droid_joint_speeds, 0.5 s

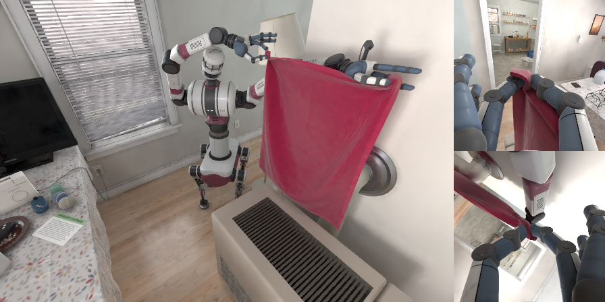R joints 161 -7 95 61 134 37 151, 445 331 1431, 22 93 -29, -51 37 78, 0, tips 0 -10 144, 23 78 145, 0 6 148, -23 78 145. L joints 160 28 -24 32 56 -19 31, 790 682 1424, 93 36 5, 36 -93 0, 0, tips 0 9 144, 23 -77 145, 0 -4 147, -23 -78 145. Torso joints 119. Camera 1455 346 1615, -80 -16 -57, -18 98 -3

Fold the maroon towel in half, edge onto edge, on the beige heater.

[0.00, 0.00, 0.00, 0.00, 0.00, 0.00, 0.00, 1.00, 0.000, 0.000, 0.000, 0.000, 0.000, 0.000, 0.000, 0.000, 0.000, 0.000, 0.000, 0.000, 0.00, 0.00, 0.00, 0.00, 0.00, 0.00, 0.00, 1.00, 0.000, 0.000, 0.000, 0.000, 0.000, 0.000, 0.000, 0.000, 0.000, 0.000, 0.000, 0.000, 0.000]
